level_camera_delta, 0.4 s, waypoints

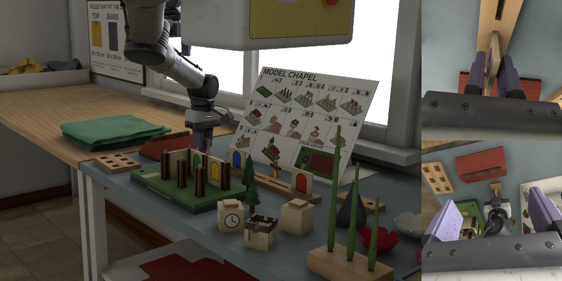R -120 151 1637, 0 100 0, 79 0 61, 94. L -22 405 1492, 0 100 0, -80 0 -61, 20. Base. Camera 459, 0 26 97, 100 -1 0

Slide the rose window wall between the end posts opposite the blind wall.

R499500500 L500504500500499500480 B500500500
